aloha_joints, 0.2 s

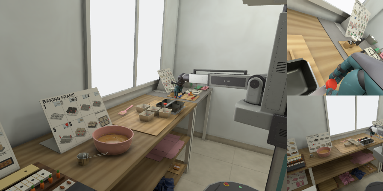R joints 10 84 169 -24 -55 45, 775 -177 97, 0 2 -100, 70 -71 -1, 17, tips 14 31 122, 24 63 123, 7 63 122, -8 28 66, -17 31 57. Torso joints 686. Base. Camera -222 1418 570, 64 -72 -25, -74 -67 4
[0.175, 1.465, 0.169, -0.421, -0.962, 0.780, 0.18, 0.014, 0.031, 0.122, 0.024, 0.063, 0.123, 0.007, 0.063, 0.122, -0.008, 0.028, 0.066, -0.017, 0.031, 0.057, 0.686, 0.000, 0.000, 0.000]

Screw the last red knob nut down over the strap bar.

[0.117, 1.470, 0.202, -0.605, -1.223, 1.265, 0.02, 0.018, 0.050, 0.115, 0.022, 0.052, 0.120, 0.006, 0.054, 0.119, -0.008, 0.029, 0.064, -0.017, 0.031, 0.058, 0.686, 0.000, 0.000, 0.000]
